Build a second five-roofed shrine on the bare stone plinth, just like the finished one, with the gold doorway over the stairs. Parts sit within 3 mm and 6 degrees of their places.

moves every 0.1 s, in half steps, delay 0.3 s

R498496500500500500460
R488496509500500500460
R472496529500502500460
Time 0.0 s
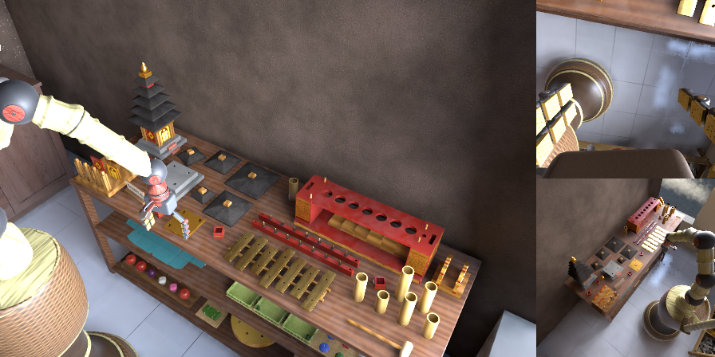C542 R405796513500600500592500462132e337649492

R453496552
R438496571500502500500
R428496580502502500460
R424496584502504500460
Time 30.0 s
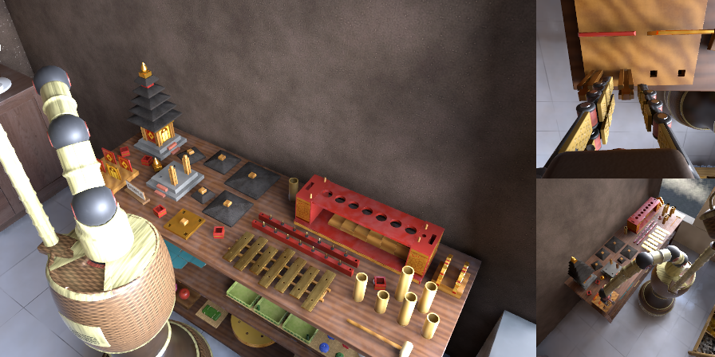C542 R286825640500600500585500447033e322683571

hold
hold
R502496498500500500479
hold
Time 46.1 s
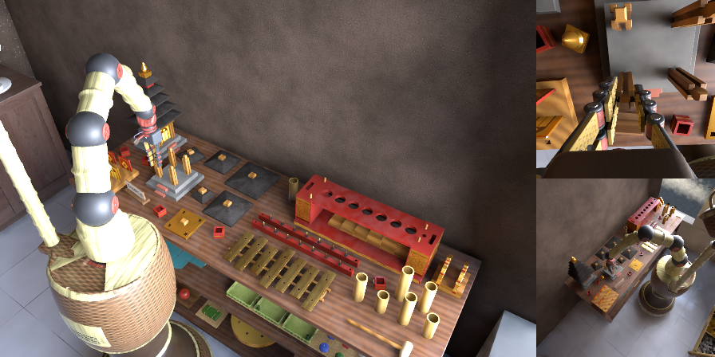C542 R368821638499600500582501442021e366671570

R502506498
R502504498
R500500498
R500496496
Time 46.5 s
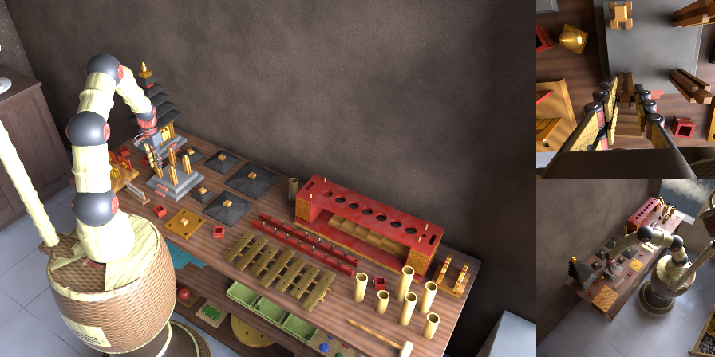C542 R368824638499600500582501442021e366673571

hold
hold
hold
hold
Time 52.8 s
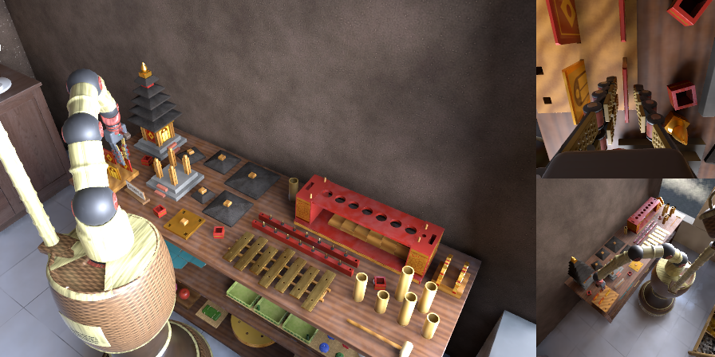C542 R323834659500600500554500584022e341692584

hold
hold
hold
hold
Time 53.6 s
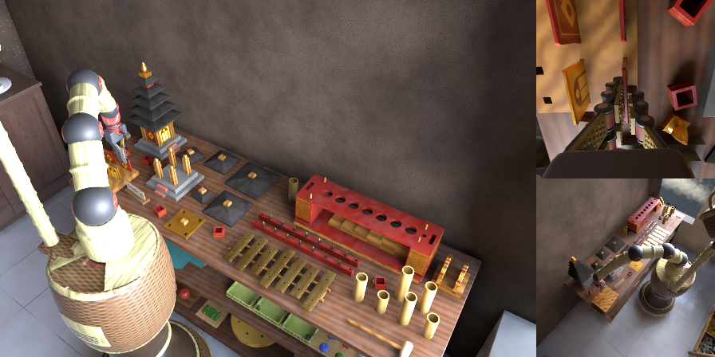C542 R323834659500600500554500584004e341692584

R508412494500524500500
R516410491500532500500
R527416489500536500500
R537426486498538500500
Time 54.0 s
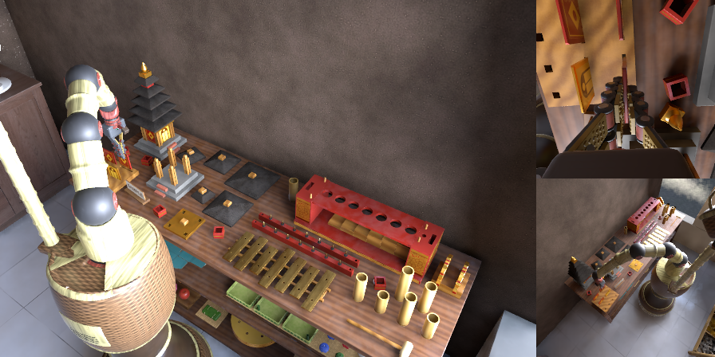C542 R323824659500600500559500581004e342687581

R543434484498538500500
R547446480498536500500
R551452479500536500500
R555458477500538500500
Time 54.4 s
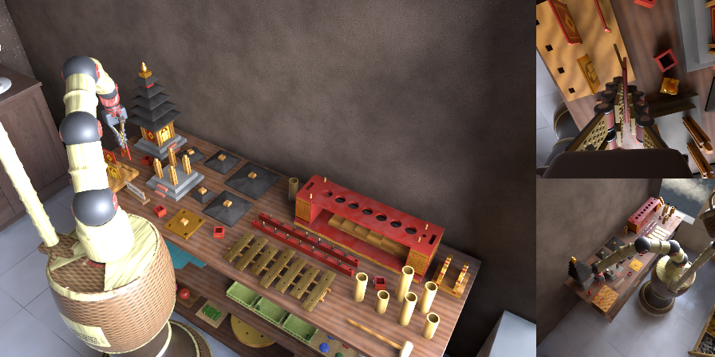C542 R329807657500600500578500563004e346676574

R559464477500538498500
R559470477498538498500
R559474477498538500500
R561478477500536500500
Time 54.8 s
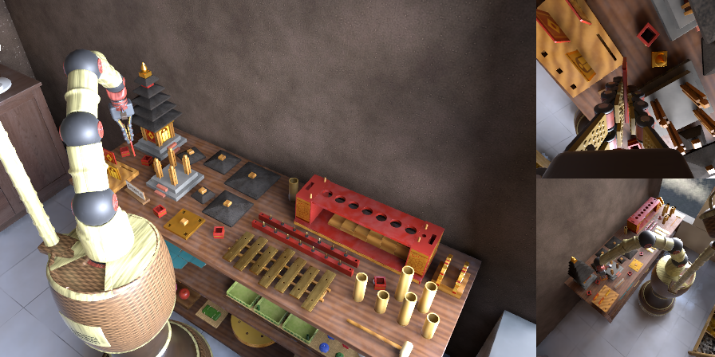C542 R340798653499600501592500539004e352668568

R563482475500536500500
R563482475500536498500
R563484475500538498500
R565486475500538500500
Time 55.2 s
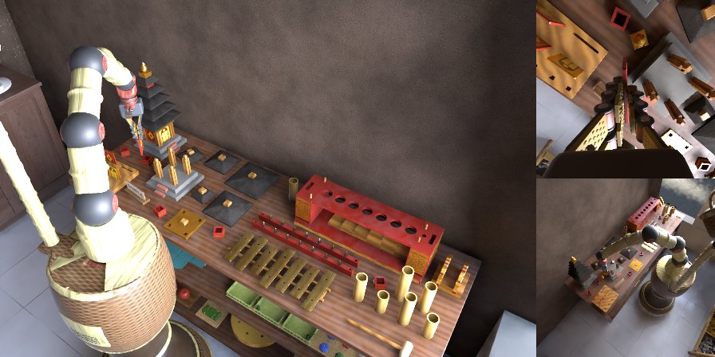C542 R353794649500600500599500514004e358663564

R565488473500538500500
R567488473500536500500
R572490472498536498500
R574492472498538498500
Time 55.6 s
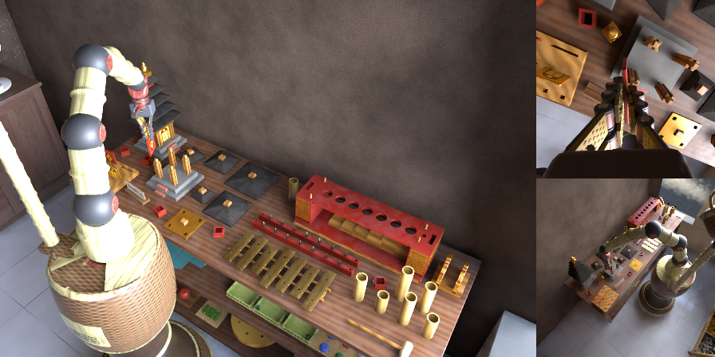C542 R366791645500600500599500486004e364659560

R576496472500538500500
R574502472500534500500
R567508473500528500500
R545518482500520498500
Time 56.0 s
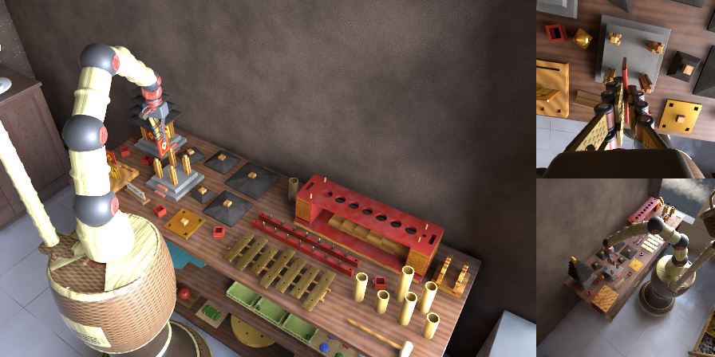C542 R381790639500600500592500460004e370657556

R520524491500510498500
R504518496500504498500
hold
hold
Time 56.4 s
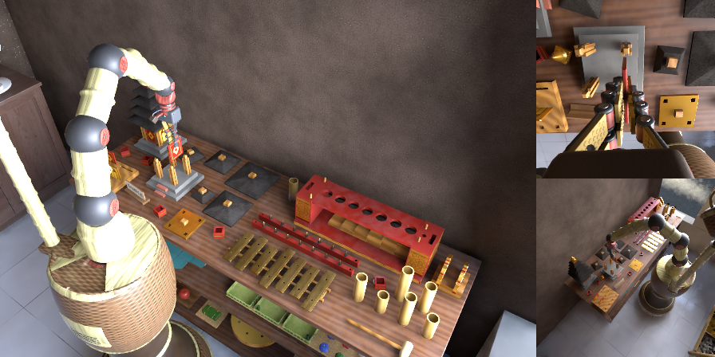C542 R393793635500600500583500444004e376657555

hold
hold
hold
R500500498
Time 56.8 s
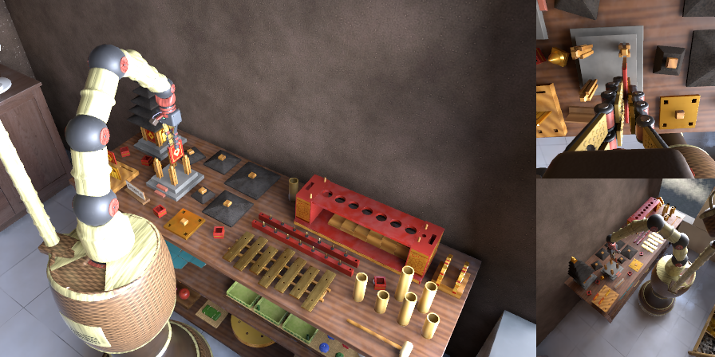C542 R393795635500600500582500443004e376658556

R500502498
R500506498
R500506498
R500508498
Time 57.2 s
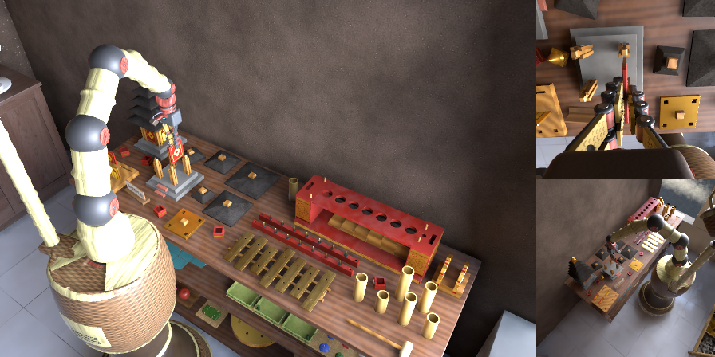C542 R393796635500600500582500443004e376658556

R502506498
R502506498
R502506496
R500508496
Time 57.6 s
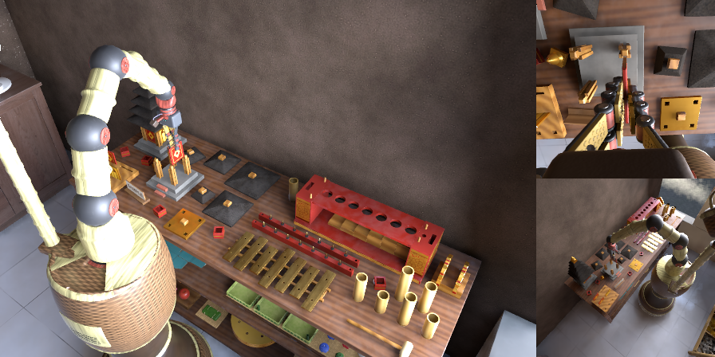C542 R392798635500600500582500443004e377659557

R500508496
R500506498
R502506498
R502506498
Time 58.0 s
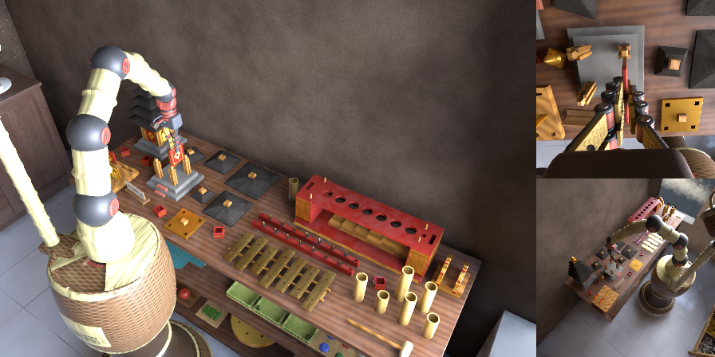C542 R393800635500600500582500443004e377660558

R502506498
R500504498
hold
hold
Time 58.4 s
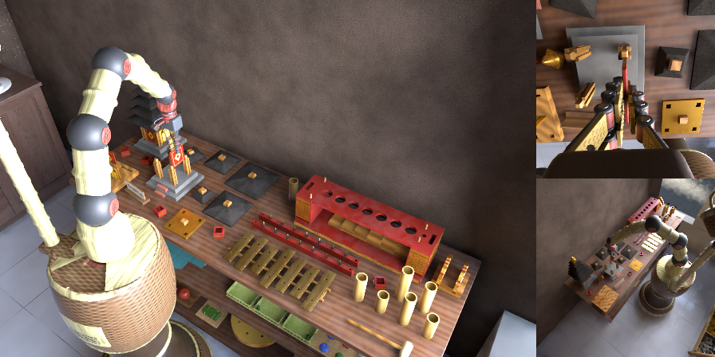C542 R393802635500600500582500443004e377661559

hold
R502516496
R502538496
R500564496
R500572498
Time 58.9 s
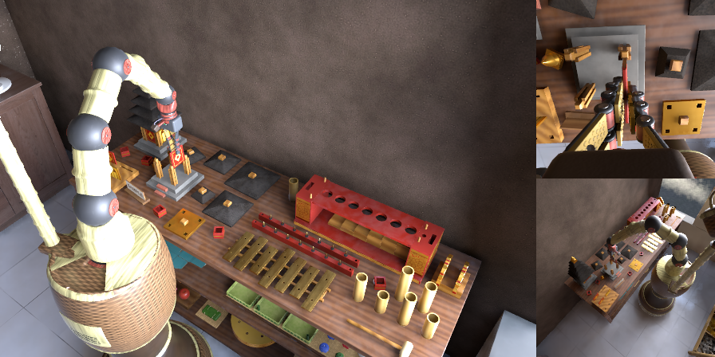C542 R393803635500600500582500443004e377662559

R500568496
R502550498
R500532496
R500516496
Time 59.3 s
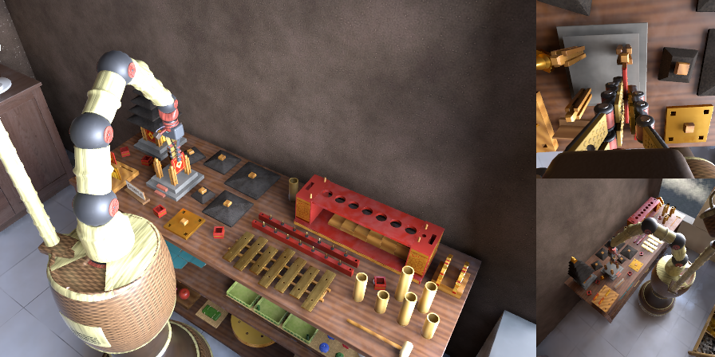C542 R393815635500600499582499443004e378668565

R500504498
hold
R502498498
hold
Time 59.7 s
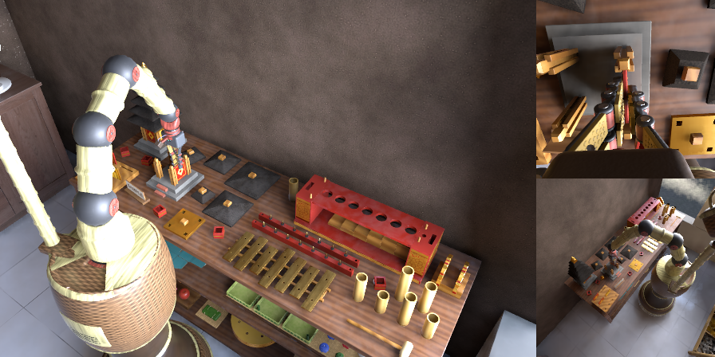C542 R393823635500600500582500443004e379673569

R502498498500500500513
hold
hold
hold
hold
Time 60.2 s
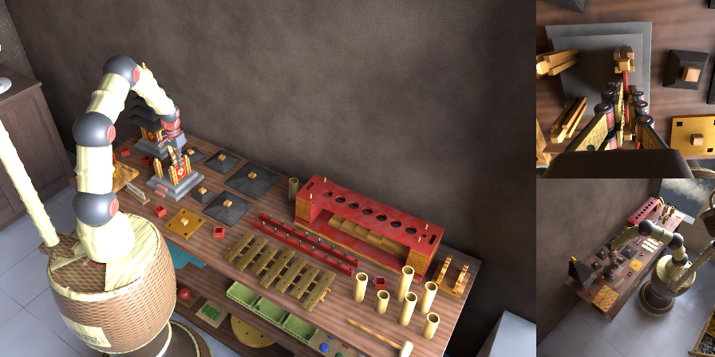C542 R393824635500600500582500443004e379673569

hold
hold
hold
hold
